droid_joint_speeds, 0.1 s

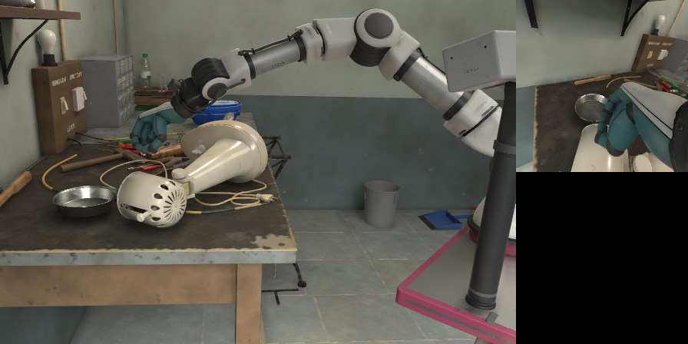R joints -11 50 45 73 107 -33 -91, 950 387 170, 5 43 -90, 100 0 5, 0, tips 18 38 106, 20 51 107, 7 45 65, -10 42 58. Camera 87 989 457, 62 -73 -30, -76 -65 3

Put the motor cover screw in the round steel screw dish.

[-0.05, 0.41, 0.12, -0.58, 0.08, 0.10, -0.24, 1.00, 0.000, 0.000, 0.000, 0.000, 0.000, 0.000, 0.000, 0.000, 0.000, 0.000, 0.000, 0.000]
